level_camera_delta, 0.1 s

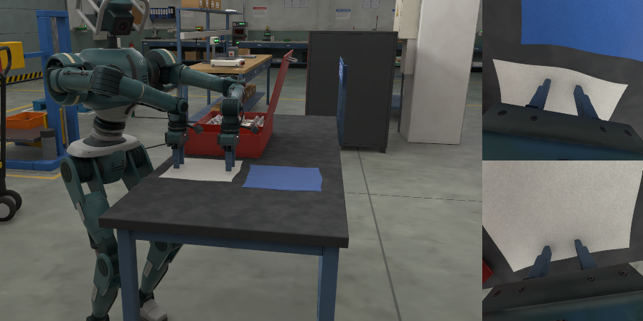R -222 486 1623, 0 100 0, -18 -1 -98, 46. L -35 485 1590, 0 100 0, -19 0 -98, 46. Base. Camera 503, 0 28 96, 100 -1 0

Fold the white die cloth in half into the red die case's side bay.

R501505500500500500500 L501505500500500500500 B500500500
